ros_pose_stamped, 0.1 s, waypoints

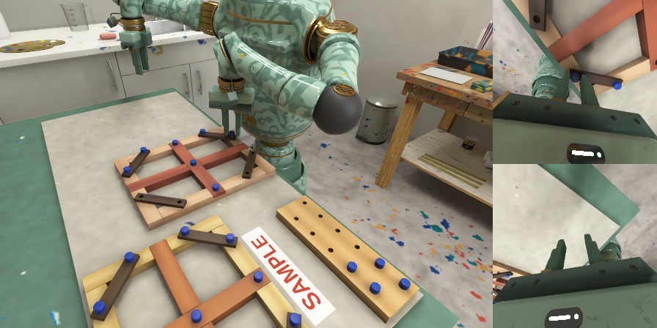R 386 -278 140, 1 -1 -100, -84 -55 0, 36. L 361 116 54, 0 -1 -100, 55 -84 1, 21. Base. Camera 839 612 454, -59 -54 -60, -68 73 1
right_pose: {position: {x: 0.3864, y: -0.2784, z: 0.1400}, orientation: {x: 0.879, y: -0.476, z: 0.004, w: 0.002}}
right_gripper: {position: 0.0360}
left_pose: {position: {x: 0.3611, y: 0.1160, z: 0.0542}, orientation: {x: 0.958, y: 0.287, z: 0.001, w: 0.003}}
left_gripper: {position: 0.0214}
base: {forward: 0.0000, left: 0.0000, turn_left: 0.000}

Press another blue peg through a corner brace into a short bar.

right_pose: {position: {x: 0.3856, y: -0.2784, z: 0.1394}, orientation: {x: 0.882, y: -0.472, z: 0.000, w: 0.001}}
left_pose: {position: {x: 0.3611, y: 0.1160, z: 0.0642}, orientation: {x: 0.959, y: 0.283, z: 0.001, w: -0.001}}
left_gripper: {position: 0.0219}
base: {forward: 0.0004, left: -0.0002, turn_left: 0.000}
